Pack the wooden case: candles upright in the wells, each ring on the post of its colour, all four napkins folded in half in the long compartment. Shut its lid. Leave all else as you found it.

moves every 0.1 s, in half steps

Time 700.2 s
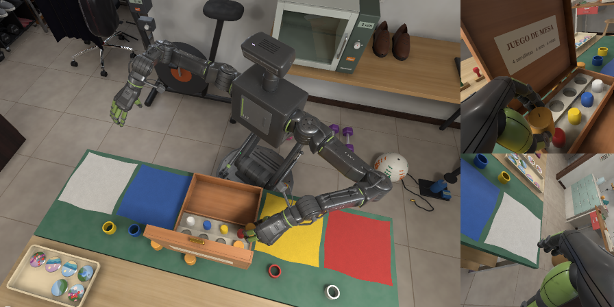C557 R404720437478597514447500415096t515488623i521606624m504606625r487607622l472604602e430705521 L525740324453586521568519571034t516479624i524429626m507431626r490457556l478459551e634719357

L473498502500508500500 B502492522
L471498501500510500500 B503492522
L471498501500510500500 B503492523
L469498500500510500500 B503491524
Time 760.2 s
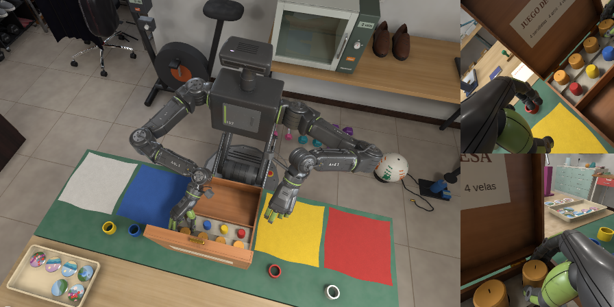C557 R465759327512578439412480457035t514520624i523570625m506570625r490543556l478542551e419729411 L544729338498600499550502587051t515486624i523420626m506420625r490459566l479461560e627707379

Rt500498500i500502500m500502500
Rt500497500i500505500m500505500
Rt500495500i500508500m500508500r500499502l500499501
Rt501496500i500506500r500500504l501498505
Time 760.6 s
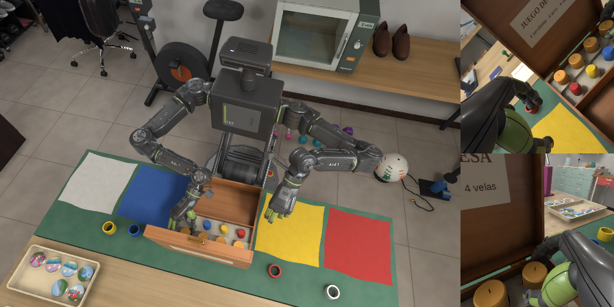C557 R465759327512578439412480457046t514516625i523577625m506577625r490542557l478542551e419729411 L544729338498600499550502587051t515486624i523420626m506420625r490459566l479461560e627707379

Rt501498500r500499504l500499503
Rm500501500r500497504l501498506
Rr500498504
Rr500498504
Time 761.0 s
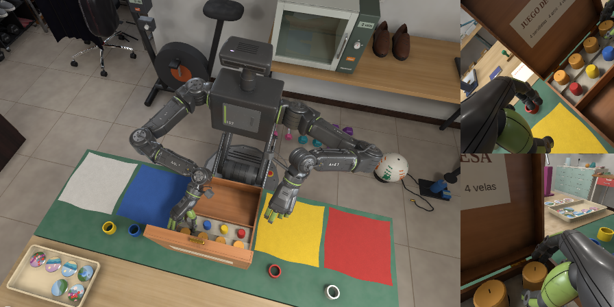C557 R465759327512578439412480457049t515515624i523578625m506579625r490540563l479539558e419729411 L544729338498600499550502587051t515486624i523420626m506420625r490459566l479461560e627707379

Rr500500502l500500502
Rr500500502
hold
R498488503 Lt500505500i500494500m500494500
R500470504r500500501
R500456507e499472497 Lt500505500
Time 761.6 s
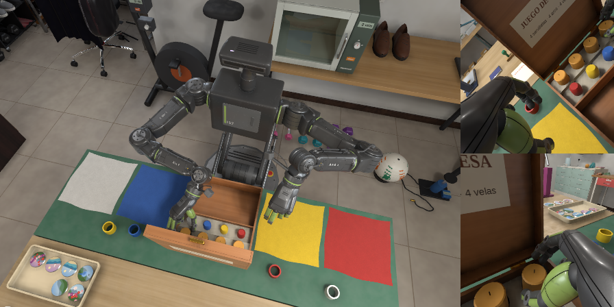C557 R465756327512578439412480457049t515515625i523578625m506579625r490540565l479539559e419728411 L544729338498600499550502587059t515489624i523416626m506416625r490459566l479461560e627707379

R499450509502498501500
R492458514505492503500
R483472520510486506500
R476482525513480510500 L499500497
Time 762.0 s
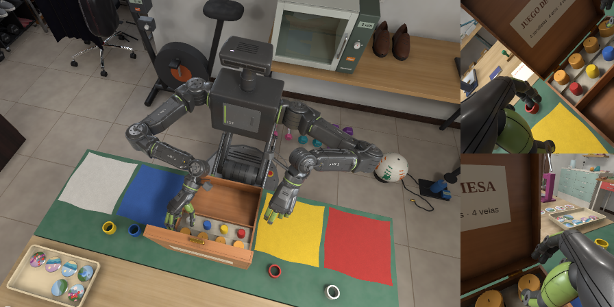C557 R464748330513581443415479452049t515515625i523578625m506579625r490540566l479539559e416722413 L544729338498600499550502587062t515492624i523415626m506414625r490459566l479461560e627707379

R473486528514476511500 L501504487498502499500
R471486529517474510500 L503508476496504495500
R470486531519472511500 L506512466494506494500
R466488526518472513500 L507516462494506494500
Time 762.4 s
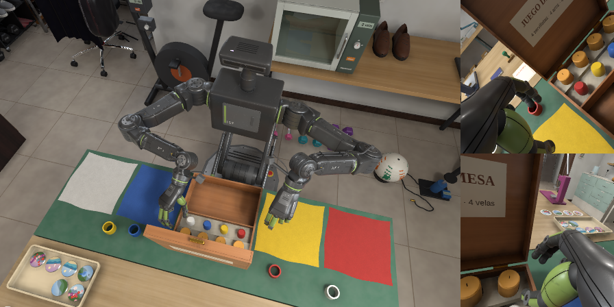C557 R458746336516588456428480434049t515515625i523578625m506579625r490540566l479539559e408718422 L545731333500600497552502585062t515492624i523415626m506414625r490459566l479461560e627708378

R457490516517472515500e469478544 L509516459494506494500
R451496508514472516500 L509516459494508494500
R450498502513470517500 L509516459493508496500
R448500501513470517500 L509518459493506496500
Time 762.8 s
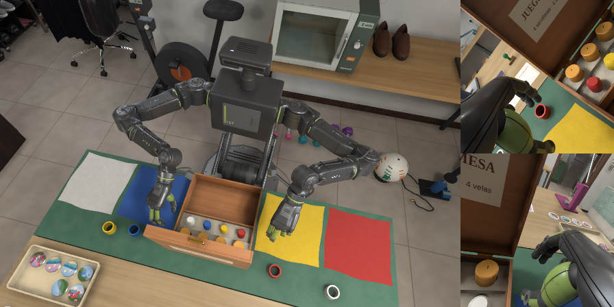C557 R448745339513594469446481418049t515515625i523578625m506579625r490540566l479539559e402715430 L547735323504600493557503582062t515492624i523415626m506414625r490459566l479461560e626710377

R448498501511470516500 L510516457494506494500
R448498501511470516500 L508516456494506494500
R449498499512470519500 L507516458494506494500
R451500500512470519500 L506516459493506496500
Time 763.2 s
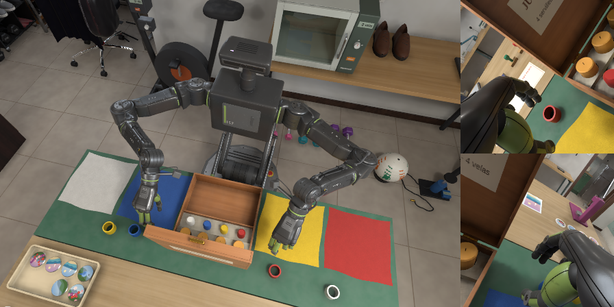C557 R437746339507598480468483407049t515515625i523578625m506579625r490540566l479539559e400714436 L549739314508599489561504579062t515492624i523415626m506414625r490459566l479461560e624712376

R450500502511472516500 L508518460495506497500
R450500502511472516500 L504524463496504495500
R451498500512470519500e499488506 L497528466497504498500
R451508496510470518500 L493532470498502499500e484508488
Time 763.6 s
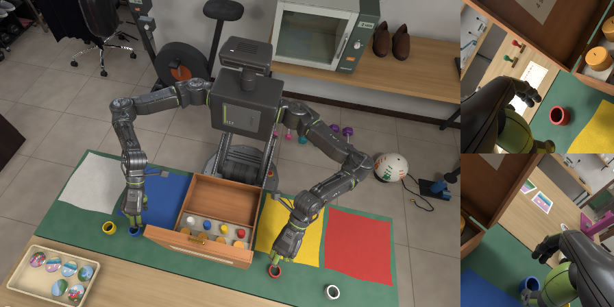C557 R425746339497599489491489401049t515515625i523578625m506579625r490540566l479539559e399712438 L550745305510598486564504577062t515492624i523415626m506414625r490459566l479461560e621714373

R458524488506470518500 L493530473e484506488
R463534484504472516500 L491530476e486506492
R467534485503476514500 L492528479
R474528489503482511500 L493520484
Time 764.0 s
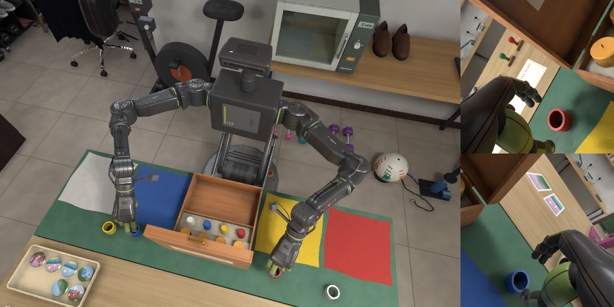C557 R416753336488599492513494401049t515515625i523578625m506579625r490540566l479539559e399715437 L548752299511598486564504577062t515492624i523415626m506414625r490459566l479461560e618716371

R481514489501486510500 L493512489
R487514494500490507500 L497512493
hold
hold
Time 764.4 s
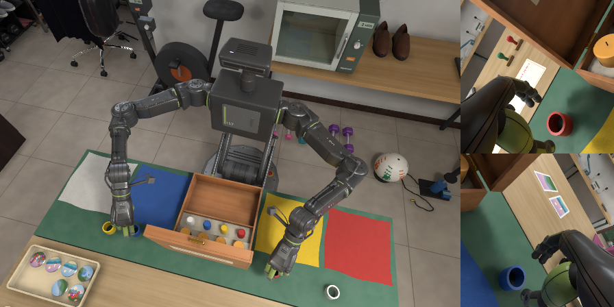C557 R413756334484598492520495402049t515515625i523578625m506579625r490540566l479539559e400716435 L547755297510598486564504577062t515492624i523415626m506414625r490459566l479461560e616716370

hold
hold
hold
R500508500t500494500i500506500m500506500 L500508500
R503518499 L501518498
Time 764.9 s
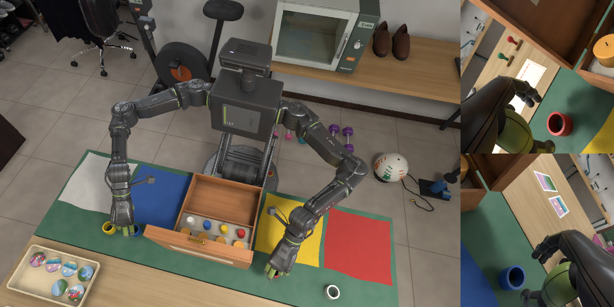C557 R413757334484598491520495402051t515514625i523580625m506580625r490540566l479539559e400717435 L547755297510598485564505577062t515492624i523415626m506414625r490459566l479461560e617717370

R503526499 L502526497
R501526498 L500528496
R500528500 L499530497
R500528500 L498528499
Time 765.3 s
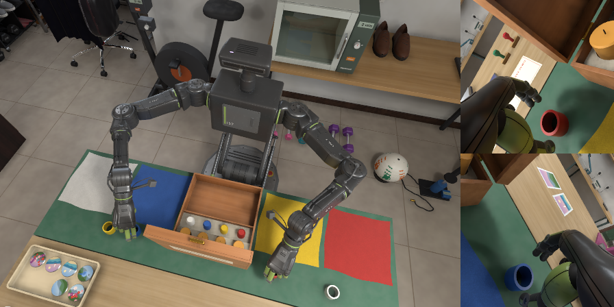C557 R413763333484598491520495402060t515509625i523584625m506584625r490540566l479539559e400719435 L547762296510598486564504577062t515492624i523415626m506414625r490459566l479461560e616719370

R502528501 L500528500
R502528501 L501526503
R502522501 L501522503
R501518503 L501516503
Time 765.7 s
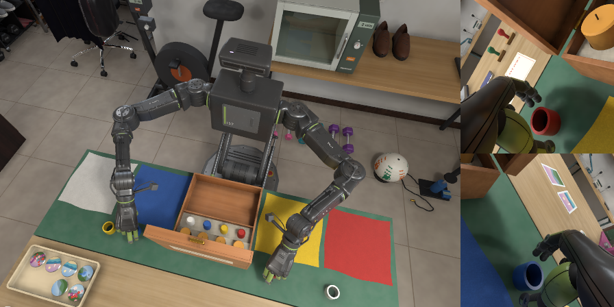C557 R414769333484598491520495402060t515509625i523584625m506584625r490540566l479539559e400722435 L547768296510598486564504577062t515492624i523415626m506414625r490459566l479461560e616722370

L500508500
hold
L501498503
hold
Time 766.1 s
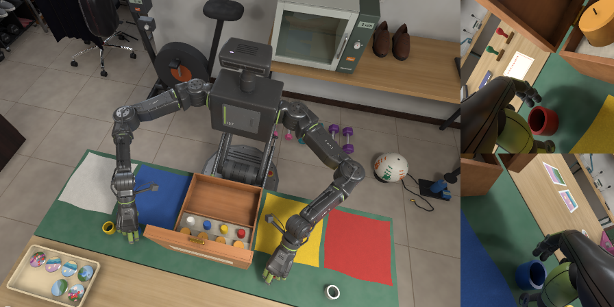C557 R414770333484598491520495402060t515509625i523584625m506584625r490540566l479539559e400722435 L547769296510598486564505577062t515492624i523415626m506414625r490459566l479461560e616722370

Rt500506500i500495500m500495500 Lt500494500i500504500m500505500
hold
Rt500506500i500495500m500495500 Lt500494500i500504500m500505500
Rt500504500i500495500m500495500 Lt500496500i500505500m500505500
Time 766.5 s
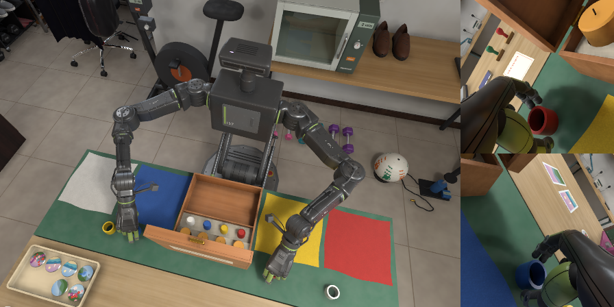C557 R414770333484598491520495402050t515515625i523579625m506580625r490540566l479539559e400722435 L547769296510598486564505577053t515486624i523418626m506419625r490459566l479461560e616722370

Rt500504500i500495500m500495500 Lt500496500i500505500m500505500
Rt500504500i500495500m500495500 Li500505500m500505500
Rt500504500i500495500m500495500 Lt500496500i500505500m500505500
Rt500504500i500495500m500495500 Lt500496500i500505500m500505500
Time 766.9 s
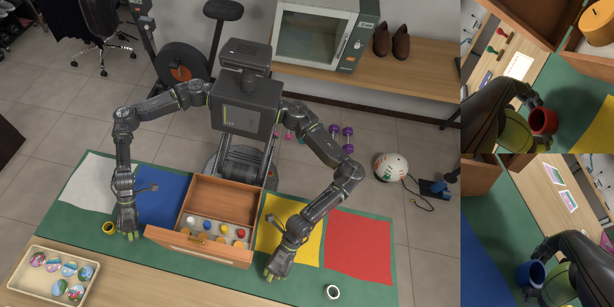C557 R414770333484598491520495402040t515518625i523574625m506574625r490540566l479539559e400722435 L547769296510598486564505577042t515482624i523425626m506425625r490459566l479461560e616722370

Rt500499500i501500500m500495500 Lt500496500i500505500m500505500
Rt500504499i500499499m500499499 Lt500501500i500506500m500500499
Rt501511498i500496499m500497498r500501498l500500498 Lt500499500i500501500m500501500
Rt501517497i499493499m500495498r500500497l501500497 Lt501492499i500502499m500504499r500500499l500500499
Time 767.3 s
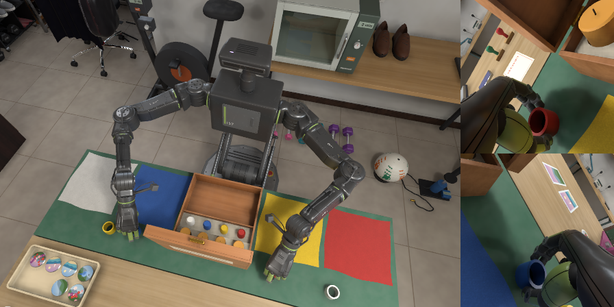C557 R414770333484598491520495402038t515519624i524573625m506572625r490540566l479539559e400722435 L547769296510598486564505577040t515483625i524429626m506427625r490459566l479461560e616722370

Rt501515497 Lt501486498i500504499m500506499r500500497l500500497
Ri499492498m500493498r500500497l501501497 Lt501488498
Rr500500497 Li499505499m500506498r500500497l501500497
Rr500500497l500500498 Lr500500497l501499498
